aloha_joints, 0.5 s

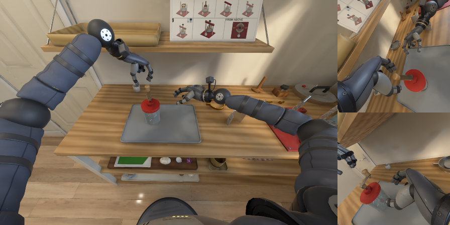R joints 64 57 -74 99 -79 20 -135, 599 -128 161, 0 89 -45, 100 0 0, 50, tips 15 14 124, 24 80 125, 6 79 125, -10 40 66, -21 39 60. L joints 86 23 -60 76 83 -80 -7, 618 38 274, 0 0 -100, -54 84 0, 46, tips 15 -16 124, 24 -77 125, 7 -77 125, -10 -41 66, -22 -39 60. Torso joints 703. Camera 130 -12 555, 68 -10 -72, -15 -99 0
[1.507, 0.395, -1.048, 1.334, 1.456, -1.399, -0.115, 0.48, 0.015, -0.016, 0.124, 0.024, -0.077, 0.125, 0.007, -0.077, 0.125, -0.010, -0.041, 0.066, -0.022, -0.039, 0.060, 1.114, 1.003, -1.289, 1.735, -1.371, 0.343, -2.357, 0.52, 0.015, 0.014, 0.124, 0.024, 0.080, 0.125, 0.006, 0.079, 0.125, -0.010, 0.040, 0.066, -0.021, 0.039, 0.060, 0.703]

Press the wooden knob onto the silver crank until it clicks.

done
